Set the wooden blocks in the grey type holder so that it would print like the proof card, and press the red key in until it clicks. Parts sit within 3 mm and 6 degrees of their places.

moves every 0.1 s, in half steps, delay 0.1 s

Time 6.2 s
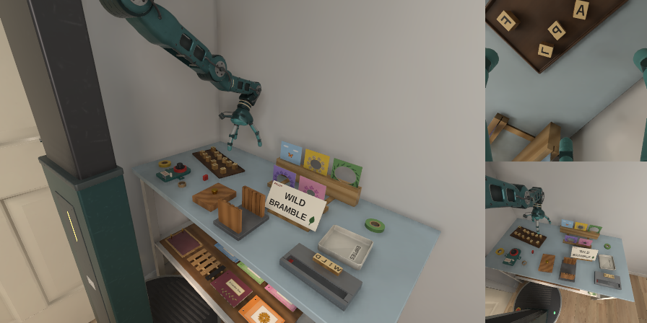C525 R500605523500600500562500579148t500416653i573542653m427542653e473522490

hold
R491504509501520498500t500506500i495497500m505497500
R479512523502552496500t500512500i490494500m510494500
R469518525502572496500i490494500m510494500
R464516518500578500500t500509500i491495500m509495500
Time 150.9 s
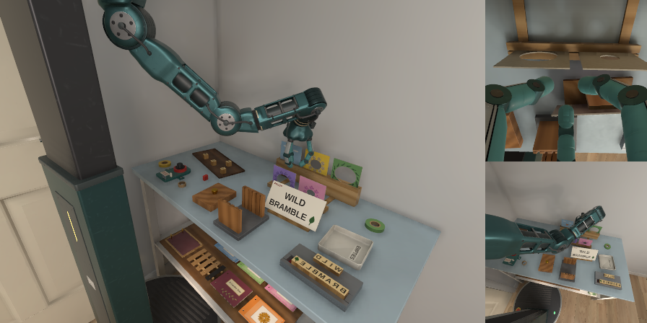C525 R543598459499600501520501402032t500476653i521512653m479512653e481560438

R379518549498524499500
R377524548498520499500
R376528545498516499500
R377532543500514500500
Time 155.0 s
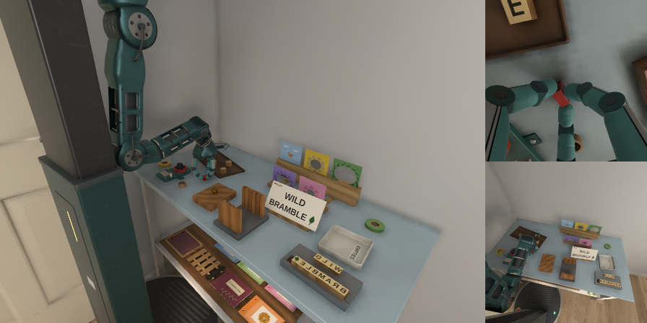C525 R464629487500600500484500401015t500480652i505503652m482511652e416577422

R500484500i497498498
R500456500
R517436488500504500500
R547432465500508500500
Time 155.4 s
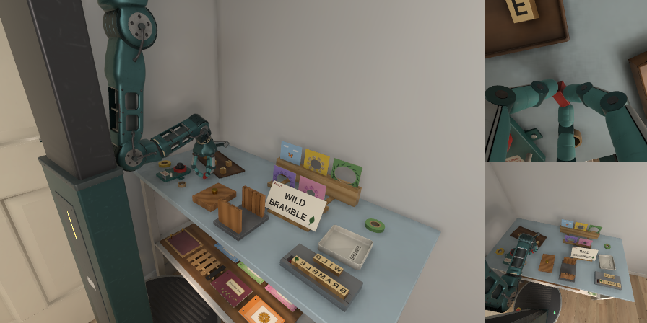C525 R465622486500600500483500401014t500481652i505503651m482510652e416578423

R571438444500510500500
R581446433498512499500
R585454429498512499500
R589462426498510499500
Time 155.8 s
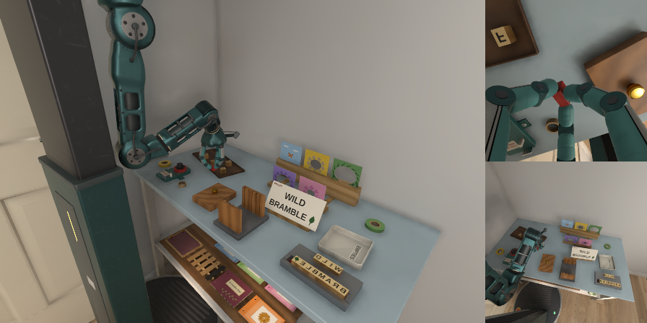C525 R481610473501600500475500403014t500481652i505503651m482510652e421579432

R592466421496510498500
R592470421496508498500
R593474419498506499500t500505498i498499499
R592476416
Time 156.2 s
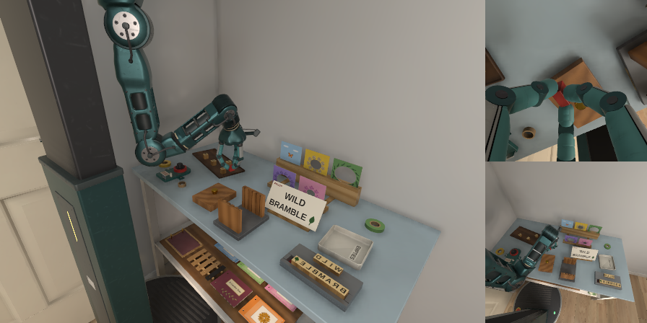C525 R500604457501600499470500405014t500481652i505503651m482510652e437579435

R591480414
R589484413496498498500
R587492412496496498500
R585498411498492499500
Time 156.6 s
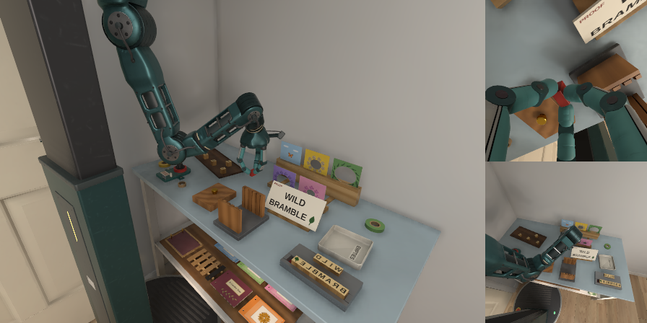C525 R519600438502600499471499404014t500481652i505503651m482510652e456574431

R582510409498488499500
R577520409499482497500
R569530412499476497500
R564536418498468499500
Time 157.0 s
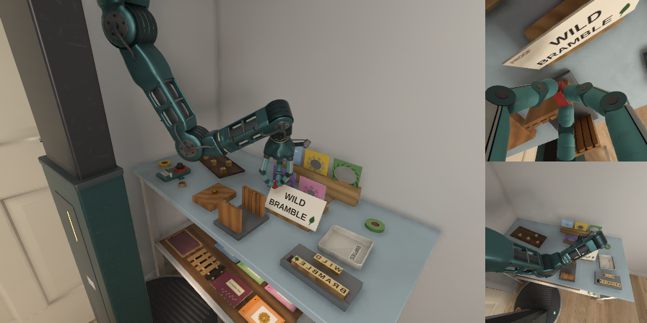C525 R535604419502600499483499402014t500481652i505503651m482510652e471566421

R559538424496458500500
R552538432494450499500
R539534441495440497500
R528526449493432496500
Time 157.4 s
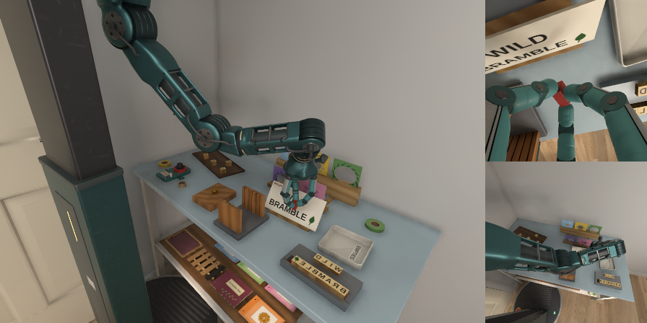C525 R545611406503600497512497401014t500481652i505503651m482510652e486552412

R516518454491424495500
R508510457488418496500
R500506460487412495500
R498502463487408495500
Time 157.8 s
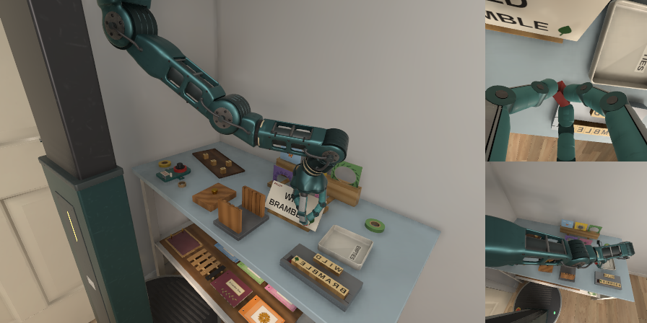C525 R549614395510599493569488428014t500481652i505503651m482510652e495539409

R493502465488406501500
R489498465490404506500
R483498467491404509500
R480500469492406512500
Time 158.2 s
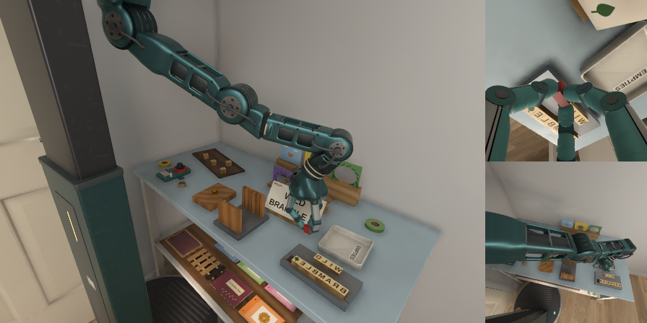C525 R547614388512599494597487481014t500481652i505503651m482510652e497537410

R479500471493408514500
R479498471493408514500
R477502475493410514500
R474506476492410512500
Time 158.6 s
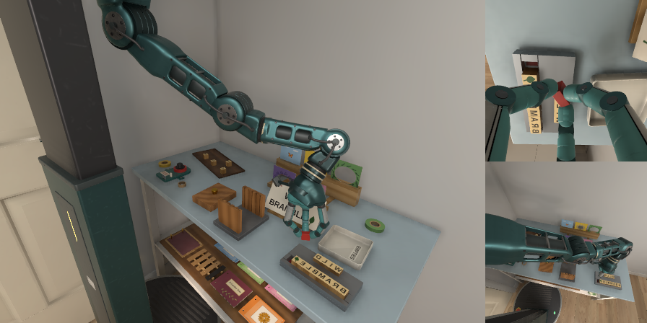C525 R542615381506600496585497553014t500481652i505503651m482510652e492546413

R473508477494414508500
R470510480495420506500
R471518483496432504500
R469530486496448500500
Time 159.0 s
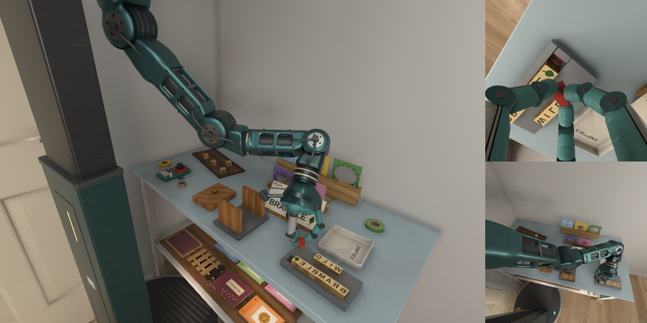C525 R536617376504600495542503591014t500481652i505503651m482510652e479560417

R475528492496466498500
R486516497498484499500
hold
hold
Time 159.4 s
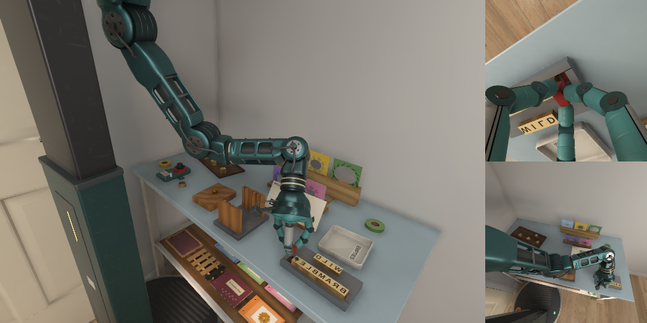C525 R533621375505600494527504596014t500481652i505503651m482510652e472565418

hold
hold
R502500501498504499500
R501502503496506498500
R499508502m507497497
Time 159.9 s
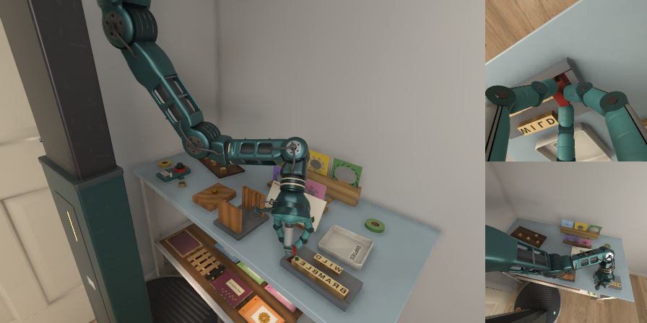C525 R533621375506600493529505596014t500481652i505503651m482510652e473565419

R499514502
R501514498
R501510498
R501510498
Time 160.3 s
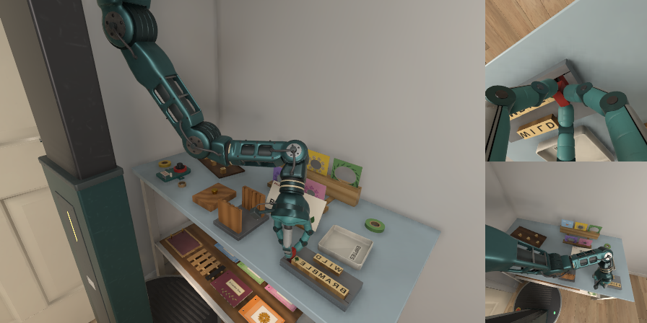C525 R533623375506600492530506595014t500481652i505503651m482510652e473564419

R500510500
R500510500
R500510500
R500510500
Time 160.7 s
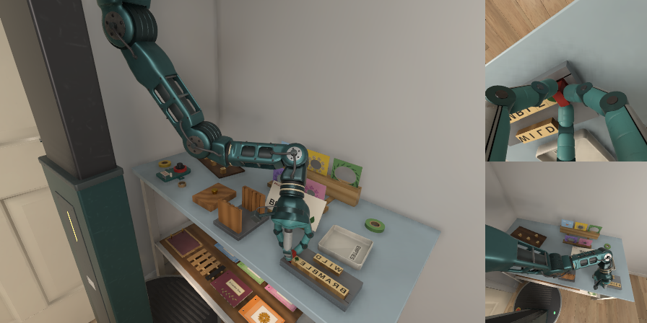C525 R533625375506600492530506595014t500481652i505503651m482510652e473564418

R500508500
R500506500
hold
hold
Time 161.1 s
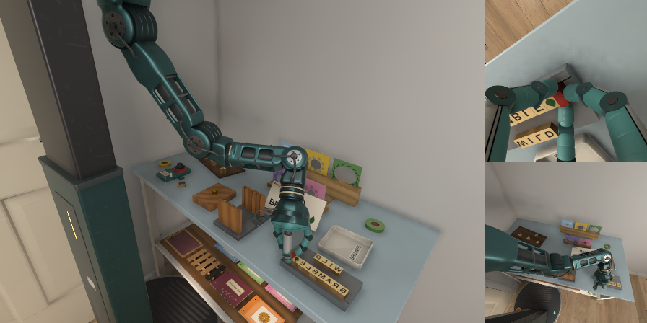C525 R533627375506600492530506595014t500481652i505503651m482510652e473564418

hold
Rt500503499i499499500m504499499
Rt500501500i499500500m501500500
Rt500499500i501500500m499500500
Rt500498500i502501500m499501500
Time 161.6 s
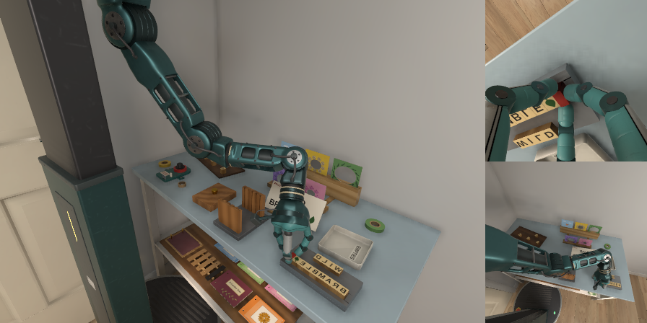C525 R533627375506600492530506595015t500480653i505503652m481511652e473564418

Rt500497500i503501500m498501500
Rt500497500i503502500m498501500
Rt500497500i503502500m497502500
Rt500499500i508505501m499501500
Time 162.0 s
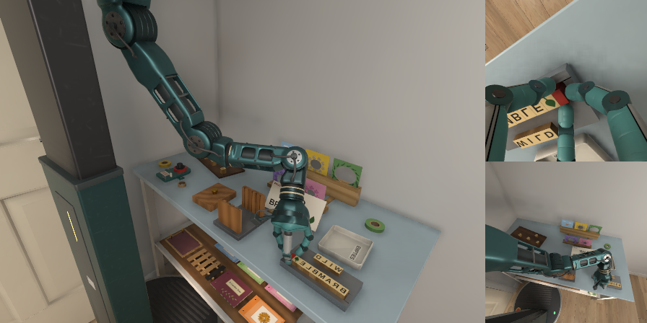C525 R533627375506600492530506595021t500477653i508505652m479512652e473564418

Rt500501500i511506501
Rm502499500
R499496502
R499488502
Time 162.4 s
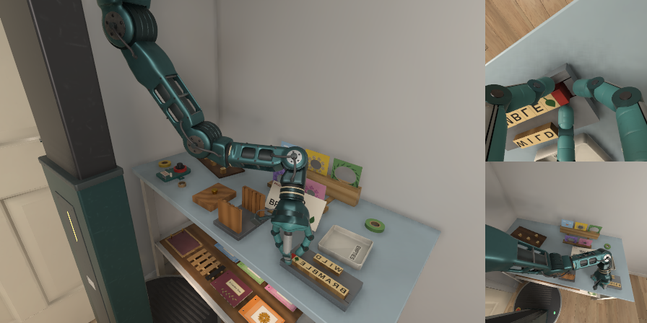C525 R533627375506600492530506595028t500477653i518510652m479512652e473564418

R501482498504498504500
R505480494513496509500
R505484494515496510500
R504492497i501500500
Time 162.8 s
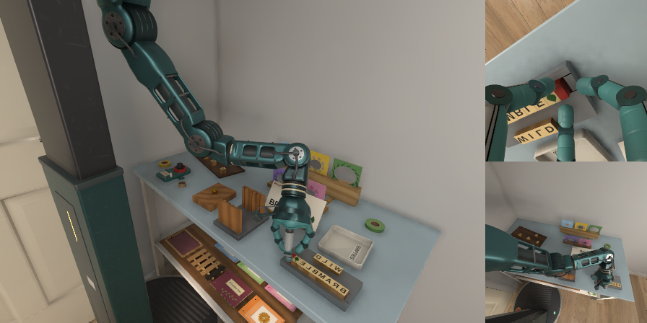C525 R534623375501600499528500596028t500477652i519511653m480511652e477561416

hold
hold
hold
Rt500505500i495497500m504498500
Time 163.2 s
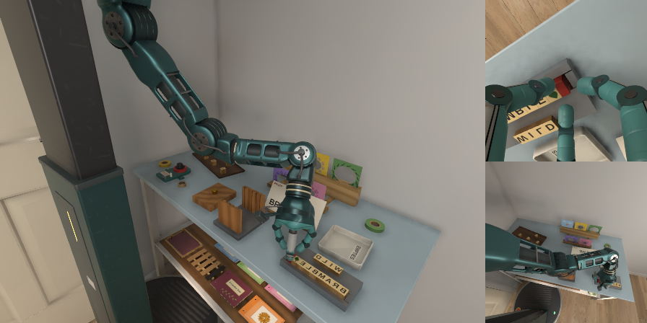C525 R534623375501600500528500596029t500477653i520511653m480511652e477561415

hold
Rt500505500m504497500
Rt500505500i495497500m504497500
Rt500505500i495497500m504497500
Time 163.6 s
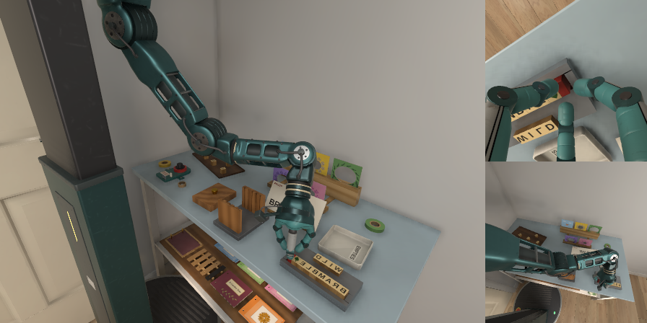C525 R534623375501600500528500596019t500483653i515509653m484509653e477561416

Rt500505500i495497500m504497500
Rt500505500i495497500m505497500
Rt500505500i495497500m505497500
Rt500505500i495497500m505497500
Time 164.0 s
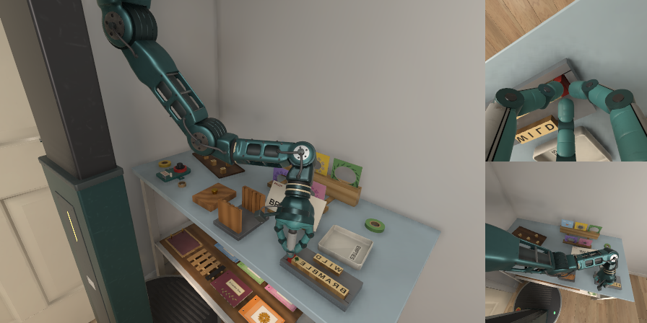C525 R534623375501600500528500596007t500489653i510506653m489506653e477561416

Rt500505500i495497500m505497500
R500502500t500505500m505497500
R500506500t500504498i494497497m505497497
R500508500t500506497i492495495m507496496
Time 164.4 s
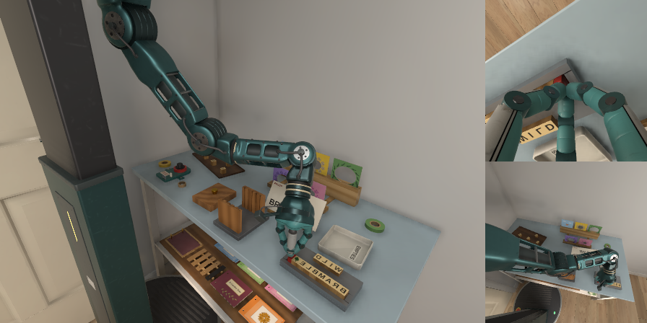C525 R534623375501600500528500596000t500492654i507504654m492504654e477561415

R500508500i493496496m506497496
R500506500i493496496m507496497
R500506500
R500510500t500515492i481489487m518490488
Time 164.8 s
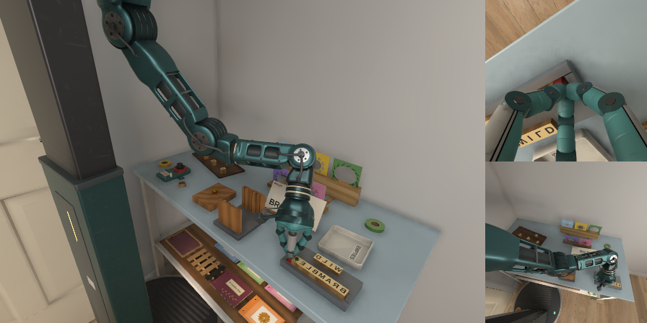C525 R534624375501600500528500596000t500493653i506504654m493504653e477561415

R500512500t500525484i470483475m529483476
R500514500t500529480i465480468m534481469
R499516502m533481470
hold
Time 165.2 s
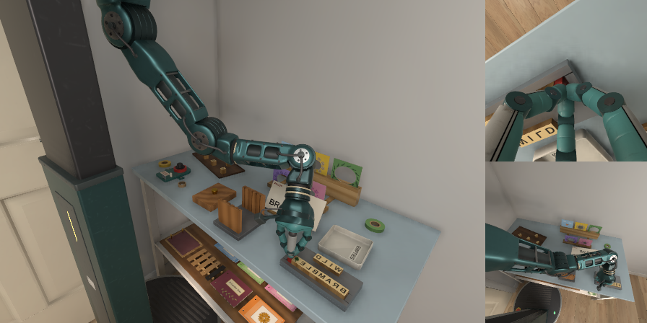C525 R534625375501600500528500596000t500494652i505503653m494503652e478560415

hold
hold
R500488500t500527481i467481469m532482471
R497458501t500516489i478487481m521488482
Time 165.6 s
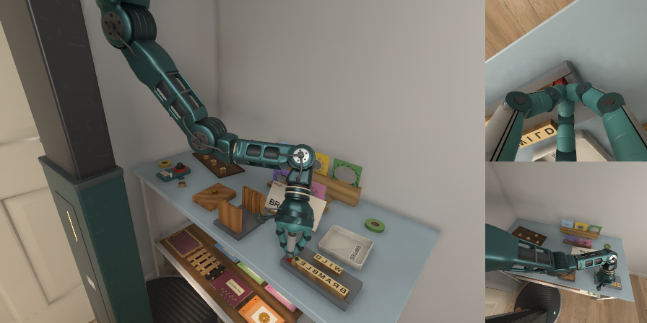C525 R534625375501600500528500596000t500494652i505503653m494503652e477561415

R482430504t500493498i502501495m498501496
R461420514t500480500i519511499m481511500
R447420520t500482500i521512500m479512501
R447426520t500481502
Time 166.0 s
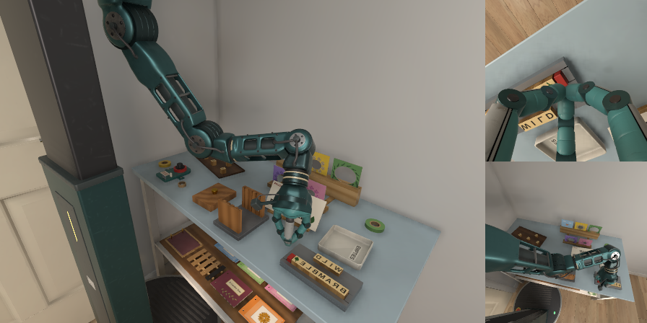C525 R529611377501600500528500596015t500483651i513507651m487508651e472565418

R455438518501500503500
R467450512
R480472508
R492490503
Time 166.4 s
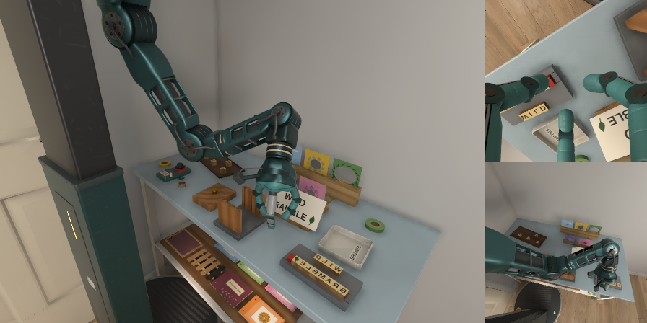C525 R520599380501600500528500596045t500469653i527515652m473515652e468567419

hold
hold
hold
hold
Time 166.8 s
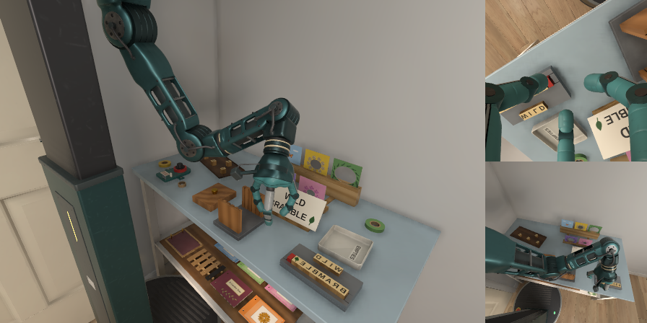C525 R520598380500600500528500596045t500469653i527515652m473516652e469567419

hold
hold
hold
hold
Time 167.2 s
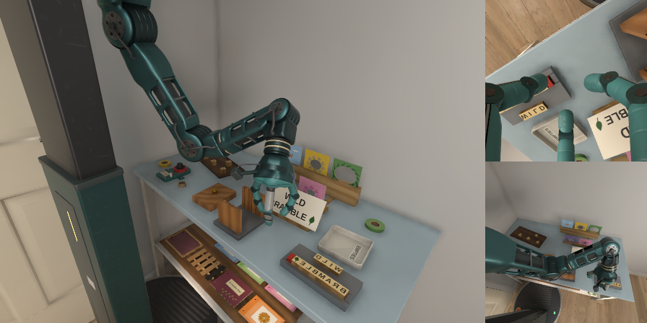C525 R520598380500600500528500596045t500469653i527515652m473516652e469567419

hold
hold
hold
hold
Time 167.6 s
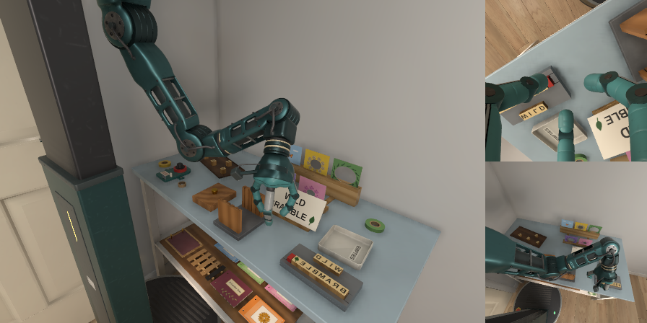C525 R520598380500600500528500596045t500469653i527515652m473516652e469567419

done
